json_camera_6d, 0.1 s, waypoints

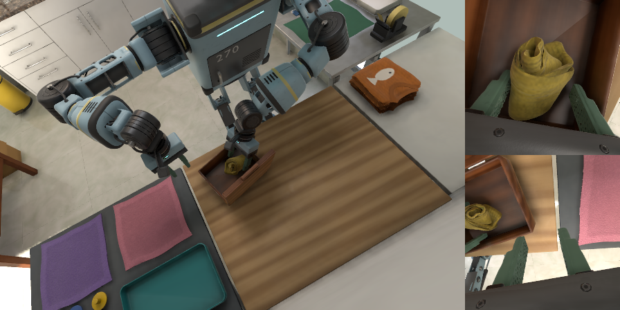R -161 41 741, 26 48 84, -81 59 -9, 40. L 20 20 888, -14 69 71, -64 -61 46, 72. Base. Camera 817, -19 -46 -87
{"right": {"position": [-0.161, 0.041, 0.741], "rotation": [0.533, 0.651, -0.540, -0.806, 0.585, -0.090], "gripper": 0.040}, "left": {"position": [0.020, 0.020, 0.888], "rotation": [-0.752, 0.397, -0.526, -0.645, -0.608, 0.463], "gripper": 0.072}, "base": [0.000, 0.000, 0.000]}

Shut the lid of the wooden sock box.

{"right": {"position": [-0.161, 0.041, 0.741], "rotation": [0.532, 0.657, -0.535, -0.809, 0.581, -0.090], "gripper": 0.040}, "left": {"position": [0.022, 0.012, 0.881], "rotation": [-0.753, 0.385, -0.534, -0.642, -0.605, 0.470], "gripper": 0.072}, "base": [0.001, 0.000, 0.000]}
